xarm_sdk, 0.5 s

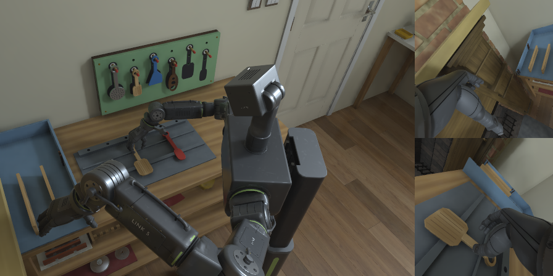R 455 -366 76, 0 -1 -100, 86 51 0, 30, tips 13 18 105, 20 60 106, 5 60 105, -8 34 56, -18 33 50. L 506 291 547, 0 0 -100, -100 0 0, 81, tips 13 10 103, 18 -89 104, 3 -90 105, -11 -90 102, -24 -88 86. Base. Camera 281 711 1276, -8 -70 -71, -99 1 10
right.set_servo_cartesian([454.6, -366.0, 76.5, -179.9, 0.6, 120.4])
right.set_gripper_position(311)
right.move_thumb(12.8, 18.0, 104.7)
right.move_index(20.2, 60.1, 105.6)
right.move_middle(4.8, 60.2, 105.5)
right.move_ring(-8.5, 34.1, 55.5)
right.move_little(-18.2, 32.6, 50.4)
left.set_servo_cartesian([505.7, 290.6, 546.6, 179.8, -0.1, -89.9])
left.set_gripper_position(850)
left.move_thumb(12.6, 10.3, 103.3)
left.move_index(17.7, -89.0, 104.3)
left.move_middle(3.4, -89.5, 105.3)
left.move_ring(-10.5, -90.1, 102.1)
left.move_little(-23.7, -87.9, 85.7)
base.move(0.0, 0.0, 0.0)

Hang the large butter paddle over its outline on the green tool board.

right.set_servo_cartesian([455.9, -364.4, 73.4, -180.0, 0.1, 120.6])
right.set_gripper_position(317)
right.move_thumb(12.9, 18.1, 104.7)
right.move_ring(-8.5, 34.2, 54.9)
right.move_little(-18.0, 32.5, 50.5)
left.set_servo_cartesian([505.2, 290.5, 546.8, 179.9, -0.1, -89.9])
base.move(0.1, -0.1, 0.0)
